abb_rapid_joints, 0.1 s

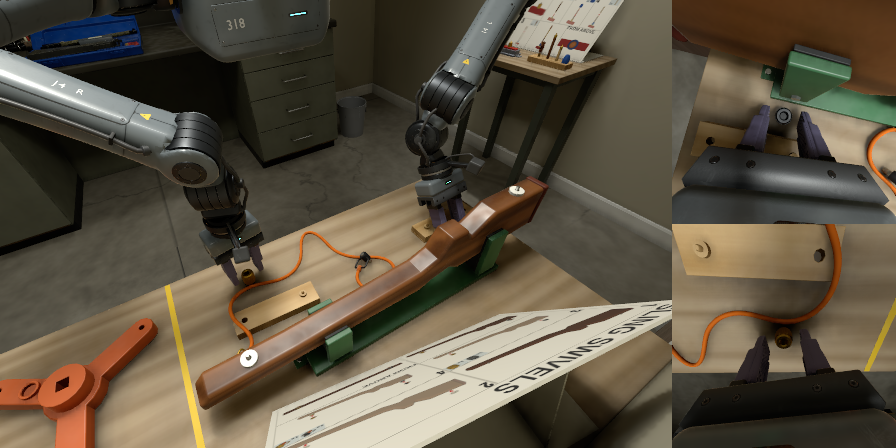R joints 90 45 -125 117 -58 -14 -32, 363 -234 35, -1 0 -100, 17 -99 0, 44. L joints 85 37 -124 109 -42 -45 -25, 497 191 37, 53 3 -85, 6 -100 0, 40. Torso joints 587. Camera 813 -254 528, -65 33 -68, 50 87 -5
T_ROB_R: MoveAbsJ [90.4,44.7,-125.5,116.7,-57.6,-14.4,-32.2], vmax, fine, tool0;
T_ROB_R: g_MoveTo 44.1;
T_ROB_L: MoveAbsJ [85.2,37.3,-123.8,109.3,-42.5,-45.0,-25.1], vmax, fine, tool0;
T_ROB_L: g_MoveTo 40.1;
Set_torso [587.4];

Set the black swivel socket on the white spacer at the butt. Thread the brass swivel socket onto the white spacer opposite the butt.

T_ROB_R: MoveAbsJ [88.7,44.1,-125.7,115.3,-56.3,-15.3,-33.2], vmax, fine, tool0;
T_ROB_L: MoveAbsJ [84.0,36.8,-124.4,107.4,-40.0,-44.9,-26.9], vmax, fine, tool0;
